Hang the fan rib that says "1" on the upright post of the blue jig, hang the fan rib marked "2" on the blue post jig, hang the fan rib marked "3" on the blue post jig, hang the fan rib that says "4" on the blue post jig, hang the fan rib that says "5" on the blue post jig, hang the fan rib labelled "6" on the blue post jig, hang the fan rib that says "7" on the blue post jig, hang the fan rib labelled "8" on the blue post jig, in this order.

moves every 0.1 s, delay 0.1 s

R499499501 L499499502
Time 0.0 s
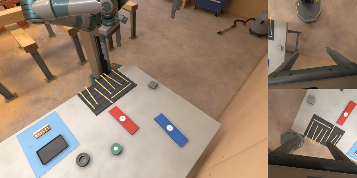C551 R470636429500600500457500410128e386576428 L570612504500600500543500590128e535561581

B501500497
B502498491
B504497482
B507495472
B509494462
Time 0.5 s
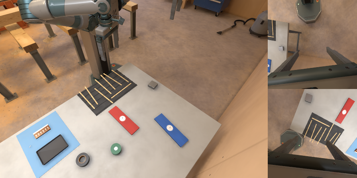C551 R465636426500600500454500411128e382576428 L568612498500600500546500589128e536561577

R500499501 B511492454
B513491446
B515489439
B516488433
B517487428
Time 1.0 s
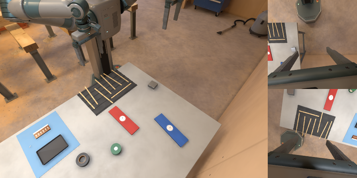C551 R439636413500600500437500422128e360576431 L554612464500600500562500578128e538561550

B517486423
B518485420
B519485418
B519485417
B519486417
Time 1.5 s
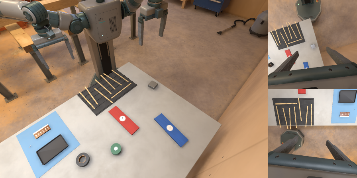C551 R396636405500600500418500443128e325576445 L520612420500600500582500557128e530561508

B519486419
B518486422
B517486426
B516488430
B515489435
